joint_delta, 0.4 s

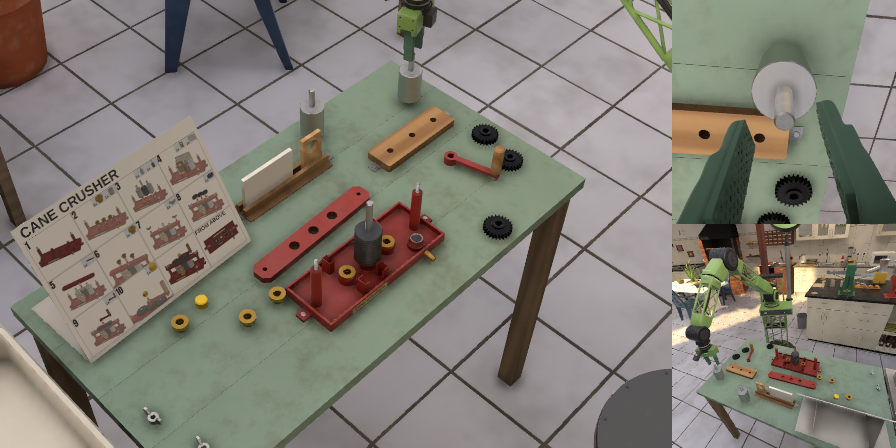R joints 20 49 87 -1 44 -17, 909 -308 149, -1 0 -100, -4 -100 0, 44. Torso joints 716. Base. Camera 383 1374 1499, 26 -62 -74, -92 -40 1

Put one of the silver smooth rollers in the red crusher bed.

R500524506500469500500 B500500500
